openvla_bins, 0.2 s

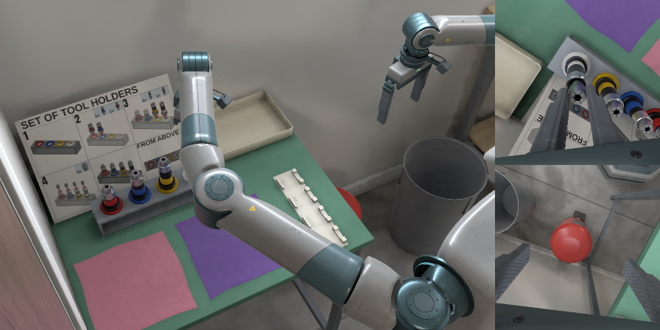R 419 -160 1646, -1 64 77, -77 49 -42, 128. L -148 -65 1559, -11 61 78, -33 72 -61, 23. Base. Camera 1366, 1 -64 -77

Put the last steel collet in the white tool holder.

128 128 128 128 128 128 255 128 135 137 128 128 129 0 128 128 128
